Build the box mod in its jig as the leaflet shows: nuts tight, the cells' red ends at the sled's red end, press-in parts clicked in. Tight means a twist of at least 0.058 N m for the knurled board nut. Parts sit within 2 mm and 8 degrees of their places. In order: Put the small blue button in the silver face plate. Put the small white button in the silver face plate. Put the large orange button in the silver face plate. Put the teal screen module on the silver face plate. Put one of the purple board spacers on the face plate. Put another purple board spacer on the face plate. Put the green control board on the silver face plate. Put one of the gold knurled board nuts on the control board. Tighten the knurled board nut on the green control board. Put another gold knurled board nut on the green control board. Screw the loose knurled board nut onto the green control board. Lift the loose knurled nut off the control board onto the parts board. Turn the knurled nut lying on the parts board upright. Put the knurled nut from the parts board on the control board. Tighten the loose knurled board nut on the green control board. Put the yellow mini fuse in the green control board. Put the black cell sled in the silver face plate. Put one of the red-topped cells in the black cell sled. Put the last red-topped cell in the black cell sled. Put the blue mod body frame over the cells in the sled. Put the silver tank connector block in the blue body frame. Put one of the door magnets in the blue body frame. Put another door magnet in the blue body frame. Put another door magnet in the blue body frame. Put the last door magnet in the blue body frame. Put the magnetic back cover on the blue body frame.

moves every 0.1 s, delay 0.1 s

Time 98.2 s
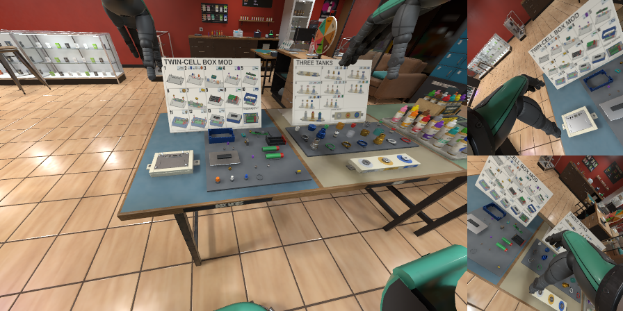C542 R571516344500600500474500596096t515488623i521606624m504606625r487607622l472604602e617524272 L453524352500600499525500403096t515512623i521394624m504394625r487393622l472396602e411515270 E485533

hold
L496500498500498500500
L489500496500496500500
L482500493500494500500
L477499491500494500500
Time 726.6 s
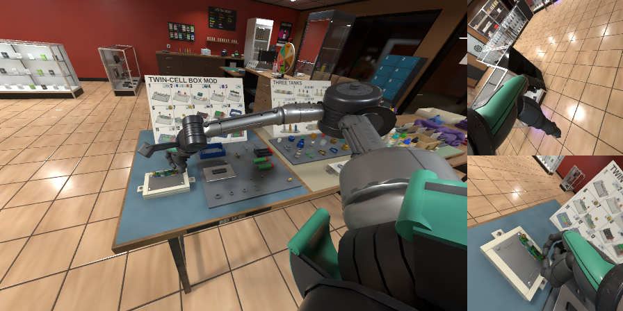C536 R460588347496600503438494578000t514537606i521555608m506544573r490540565l478540559e561521330 L365524246500600499595500470096t515512623i521394624m504394625r487393622l472396602e391525169 E460530

Rt506504497
Ri499496498
Rt503500500i500501500
Rt502498500i500503500
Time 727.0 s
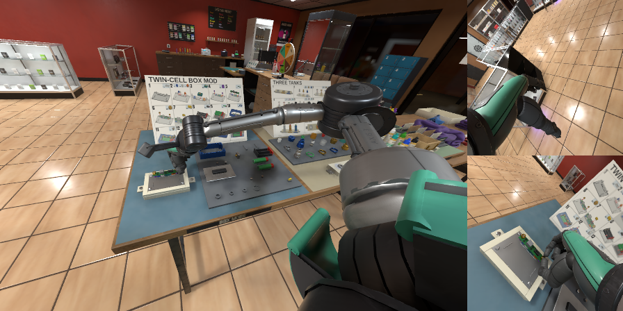C536 R460588347496600503438495578000t519536606i519556608m506544573r490540565l478540559e561521330 L366524246500600499595500470096t515512623i521394624m504394625r487393622l472396602e391525169 E460530

Rt501497500i499505500
Rt499497500i500504500
Rt494499500i504502500
Rt491501500i508498500
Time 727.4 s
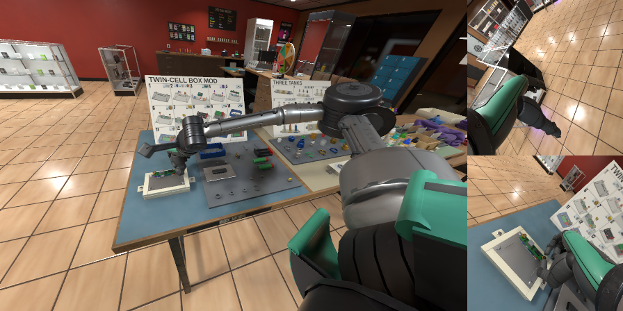C536 R460588347496600503438495578004t519533606i519560608m506544573r490540565l478540559e561521330 L366524246500600499595500470096t515512623i521394624m504394625r487393622l472396602e391525169 E460530

Rt490502500i509497500
Rt494503500i505496500
Rt499504499i500495499
Rt503506499i496493498
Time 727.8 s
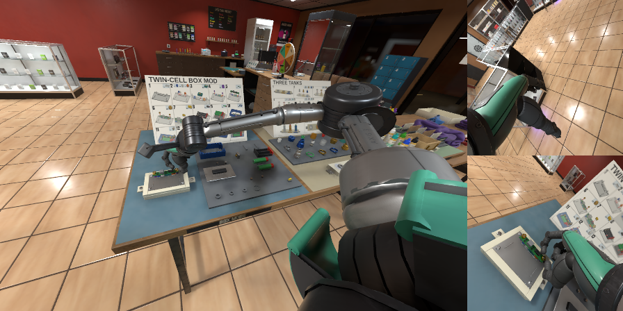C536 R460588347496600503438495578000t509536606i527556607m506544573r490540565l478540559e561521330 L365524246500600499595500470096t515512623i521394624m504394625r487393622l472396602e391525169 E460530

R500500500t505506499i496493498
Rt504503500i497496499
Rt505503499
Rt505503498i496497497
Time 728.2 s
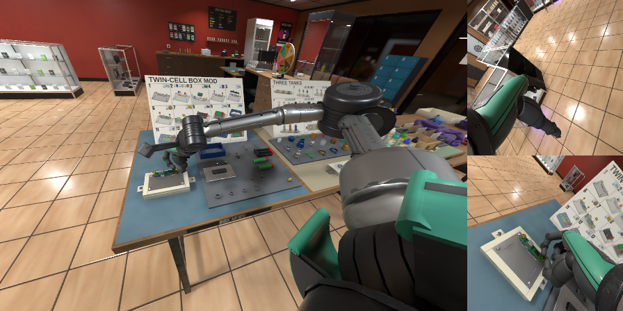C536 R460588347495600504438494578000t511538606i525554608m506544573r490540565l478540559e561521330 L366524246500600499595500470096t515512623i521394624m504394625r487393622l472396602e391525169 E460530

Rt506503498
Ri497497497
Rt505504498i497497498
Rt505504498
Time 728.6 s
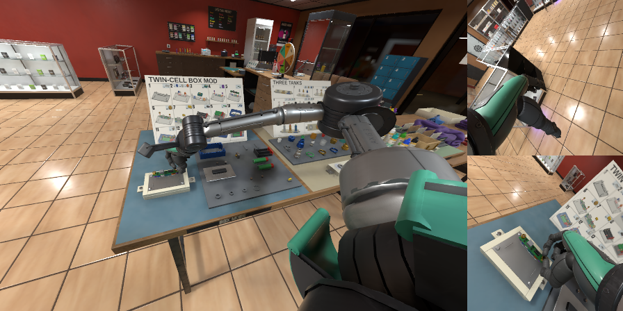C536 R460588347495600503438494578000t514537606i522555608m506544573r490540565l478540559e561521330 L366524246500600499595500470096t515512623i521394624m504394625r487393622l472396602e391525169 E460530

Rt506504498
hold
Rt503498499i499502499
Rt503497499i499505500
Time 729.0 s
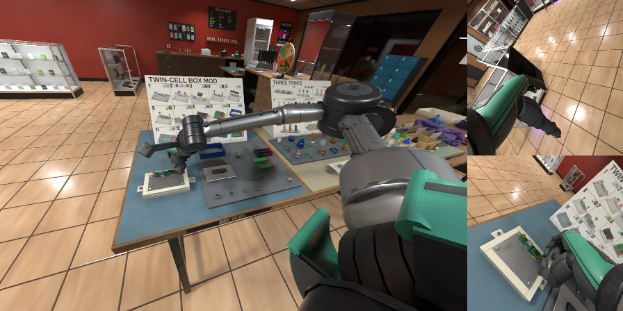C536 R460588347496600504438494578000t518536606i519556608m506544573r490540565l478540559e561521330 L366524246500600499595500470096t515512623i521394624m504394625r487393622l472396602e391525169 E460530

Rt501497500
Rt496498500i502503500
Rt492500500i507499500
Rt489501500i509497500
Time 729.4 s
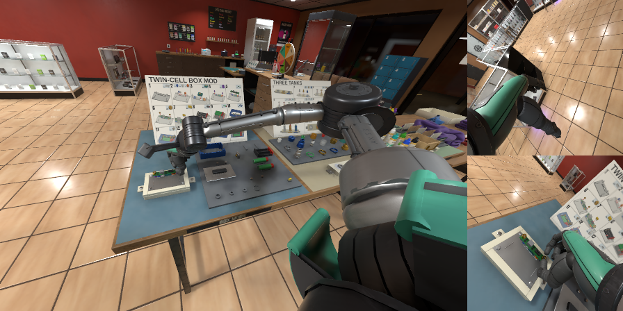C536 R460588347496600503438495578004t518533606i520561607m506544573r490540565l478540559e561521330 L366524246500600499595500470096t515512623i521394624m504394625r487393622l472396602e391525169 E460530

Rt492502500i506496500
Rt497504500i502495499
Rt502506499i497494498
Rt505507499i496493498
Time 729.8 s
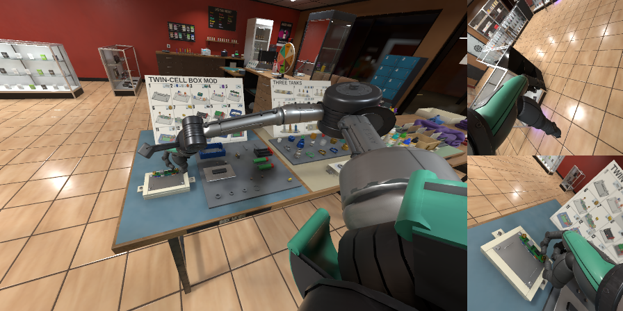C536 R460588347496600503438495578000t509536606i527555607m506544573r490540565l478540559e561521330 L365524246500600499595500470096t515512623i521394624m504394625r487393622l472396602e391525169 E460530

Rt505504499
Ri497496499
Rt505503498i497497498
Rt505503498i496497498
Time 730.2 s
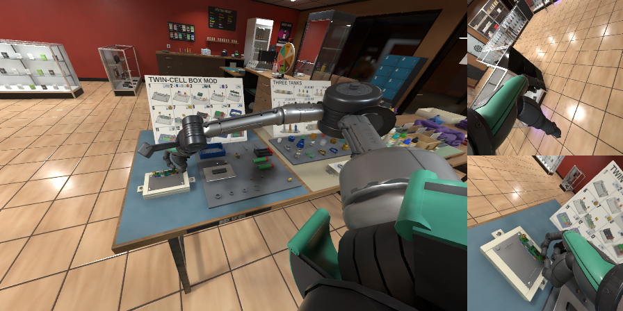C536 R460588347495600504438494578000t511538606i525554608m506544573r490540565l478540559e561521330 L365524246500600499595500470096t515512623i521394624m504394625r487393622l472396602e391525169 E460530

Rt506503498
Ri497496497
Rt505504497i497496497
Rt505504498
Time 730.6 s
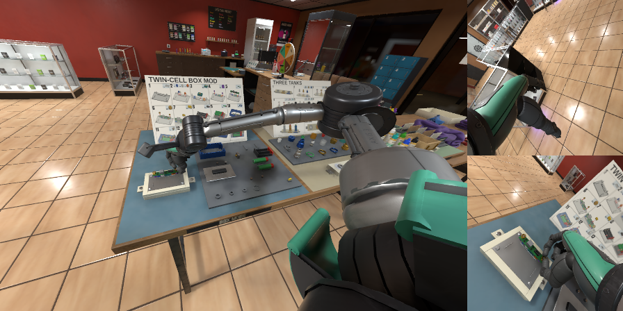C536 R460588347495600503438494578000t515537606i521555608m506544573r490540565l478540559e561521330 L365524246500600499595500470096t515512623i521394624m504394625r487393622l472396602e391525169 E460530

Rt505504498i499496498
Rt503499500i500501500
Rt503498499i500504500
Rt502497499i499505500
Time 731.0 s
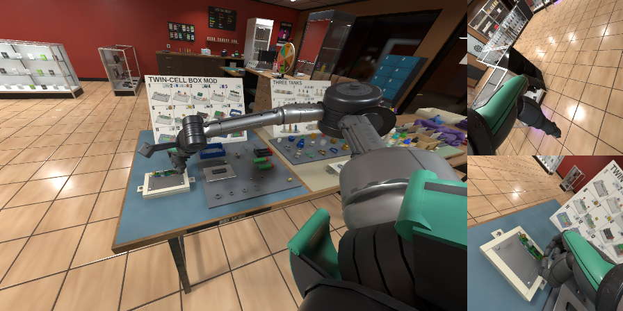C536 R460588347496600503438495578000t519536606i519557607m506544573r490540565l478540559e561521330 L366524246500600499595500470096t515512623i521394624m504394625r487393622l472396602e391525169 E460530

Rt498497500i501504500
Rt494499500i505501500
Rt490501501i508498500
Rt491502500i508496500
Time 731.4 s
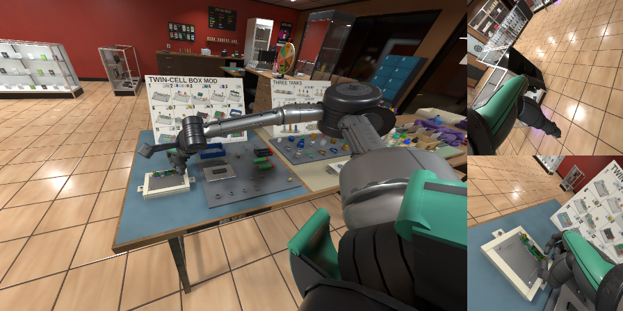C536 R460588347496600503438495578003t514534606i523560608m506544573r490540565l478540559e561521330 L366524246500600499595500470096t515512623i521394624m504394625r487393622l472396602e391525169 E460530

Rt495503500i504495500
Rt500505499i499494499
Rt504507499i496493498
Rt505505499
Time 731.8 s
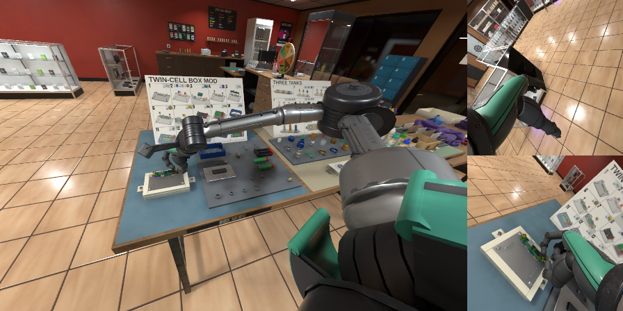C536 R460588347496600503438495578000t510538605i526554607m506544573r490540565l478540559e561521330 L366524246500600499595500470096t515512623i521394624m504394625r487393622l472396602e391525169 E460530

Ri497496498
Rt505503499i497497498
Rt505503498
Rt506503498i497497497
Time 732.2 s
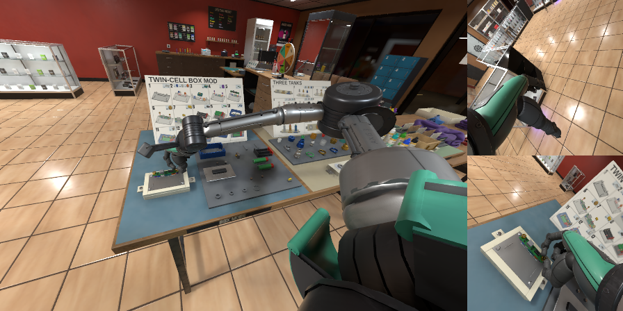C536 R460588347495600504438494578000t512538606i525554608m506544573r490540565l478540559e561521330 L365524246500600499595500470096t515512623i521394624m504394625r487393622l472396602e391525169 E460530

Rt506503498i496496497
Ri496496497
Rt505504498
Ri499496498
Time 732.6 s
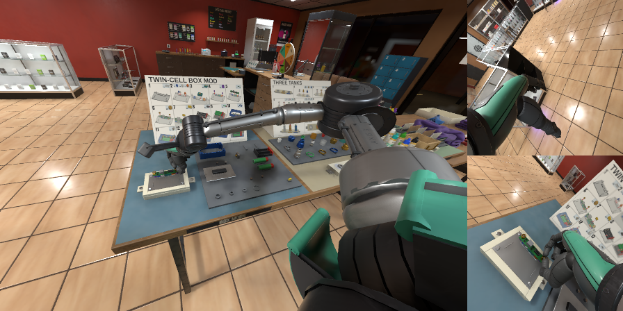C536 R460588347495600503438494578000t516536606i520556608m506544573r490540565l478540559e561521330 L365524246500600499595500470096t515512623i521394624m504394625r487393622l472396602e391525169 E460530

Rt503500500i499500500
Rt503498500i499502500
Rt502497499i499505500
Ri500504500
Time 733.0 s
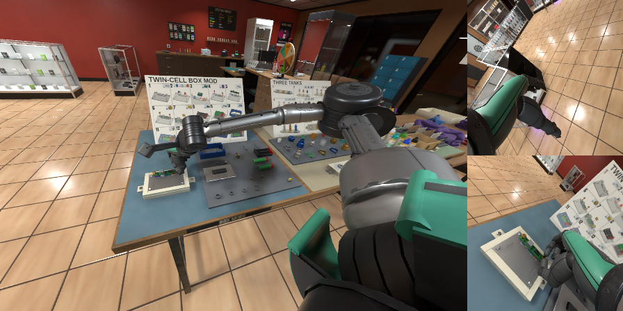C536 R460588347496600503438495578000t519535606i519557608m506544573r490540565l478540559e561521330 L365524246500600499595500470096t515512623i521394624m504394625r487393622l472396602e391525169 E460530

Rt496499500i504503500
Rt491500501i507499500
Rt489502501i509497500
Ri505496500
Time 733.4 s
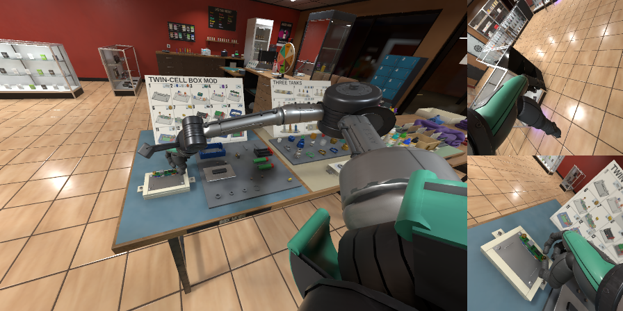C536 R460588347496600503438495578002t512534606i525559608m506544573r490540565l478540559e561521330 L366524246500600499595500470096t515512623i521394624m504394625r487393622l472396602e391525169 E460530

Rt498504499i501495499
Rt503506498i497494498
Rt505507498i496493498
Rt505504500
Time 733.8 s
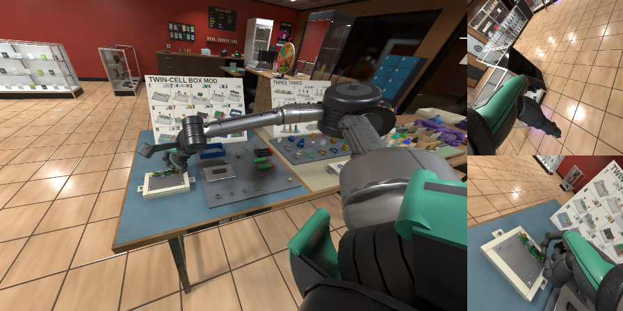C536 R460588347496600504438494578000t510538605i526554607m506544573r490540565l478540559e561521330 L366524246500600499595500470096t515512623i521394624m504394625r487393622l472396602e391525169 E460530

Rt504503499i497496498
Rt505503499i497497498
Rt505503498i496497498
Rt506503498
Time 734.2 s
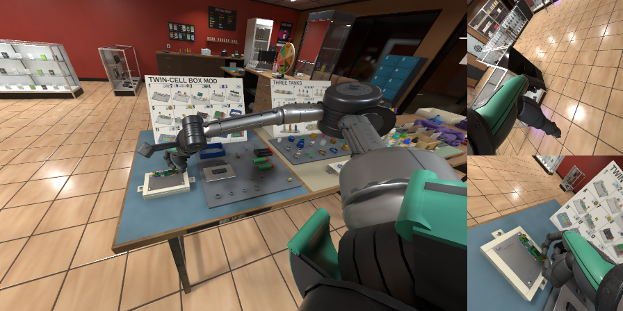C536 R460588347495600504438494578000t512537607i523555608m506544573r490540565l478540559e561521330 L365524246500600499595500470096t515512623i521394624m504394625r487393622l472396602e391525169 E460530

Rt506503497i497497497
Rt506504497i497496497
Rt505505497
Rt504505498
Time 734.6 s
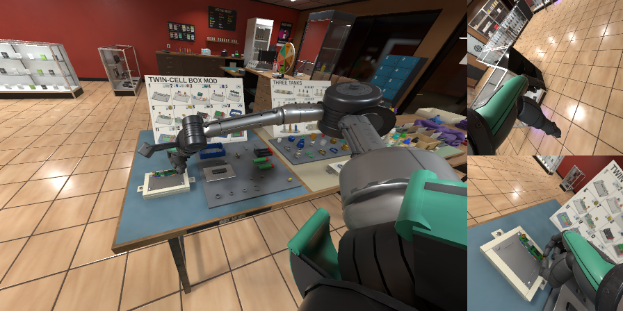C536 R460588347496600503438495578000t518536606i519556608m506544573r490540565l478540559e561521330 L366524246500600499595500470096t515512623i521394624m504394625r487393622l472396602e391525169 E460530

Rt502503498i501497498
Rt502500499i500501499
Rt502497500i500504500
Ri499505500
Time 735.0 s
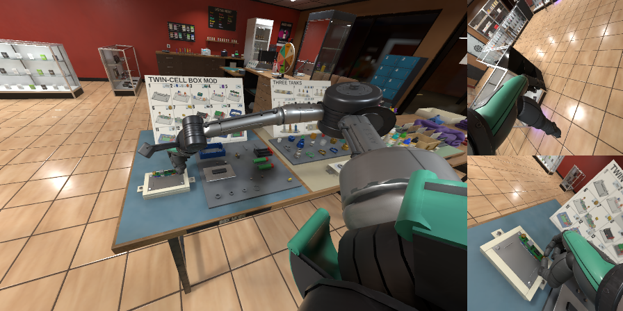C536 R460588347496600503438495578000t519536605i519556607m506544573r490540565l478540559e561521330 L365524246500600499595500470096t515512623i521394624m504394625r487393622l472396602e391525169 E460530

Rt500497500
Rt498499500i500502500
Ri501500500
Rt501500500i499500500
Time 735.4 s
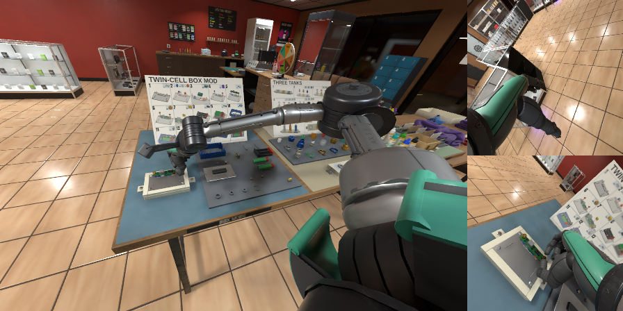C536 R460588347496600503438495578004t519533605i518561607m506544573r490540565l478540559e561521330 L366524246500600499595500470096t515512623i521394624m504394625r487393622l472396602e391525169 E460530

Rt500499500i499500500
Rt499499501i499501501m500500501r500500501l500499501
Rt498499501
Rt498503500i500497500
Rt499505500i501495500
Ri501495500
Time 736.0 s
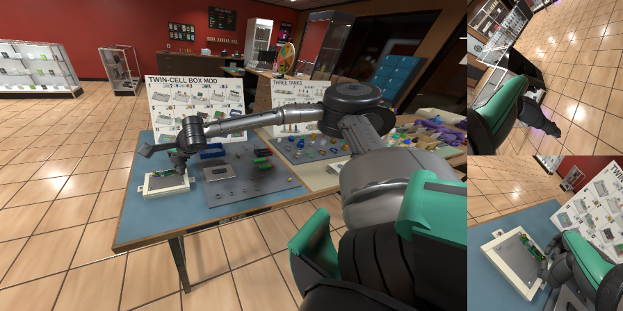C536 R460588347496600503438495578002t517535606i518559608m506543574r490540566l478539560e561521330 L366524246500600499595500470096t515512623i521394624m504394625r487393622l472396602e391525169 E460530

Ri500495500
Rt500497500i500497500
Rt500499499i500498498r500500499l501500499
Rt501501498i501497497m500500497r500500497l501500497
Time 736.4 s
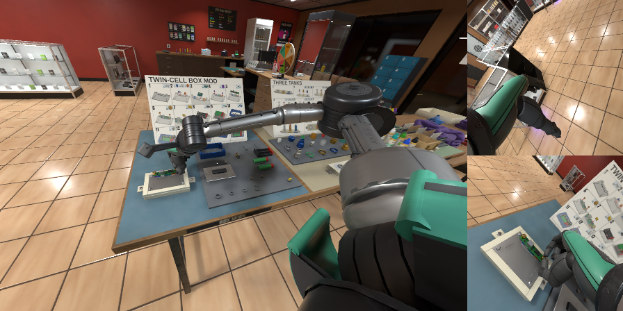C536 R460588347496600504438494578000t517535606i518556609m506543574r490540566l478539560e561521330 L365524246500600499595500470096t515512623i521394624m504394625r487393622l472396602e391525169 E460530

hold
Rt501503499i501497499m500500497r500500497l501500497
Rm500500497r500500497l500500497
Rm500500497r500500497
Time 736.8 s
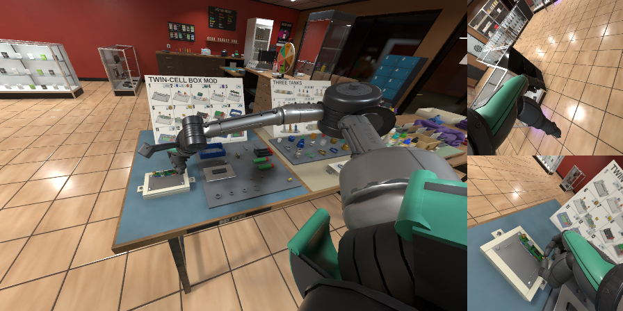C536 R460588347496600503438495578000t518535606i519555607m506544570r491540562l479539556e561521330 L366524246500600499595500470096t515512623i521394624m504394625r487393622l472396602e391525169 E460530

Rm500500497l500501498
Rm500500497r500501498
Rl500501499
hold
Rm500501499r499501499l500501499
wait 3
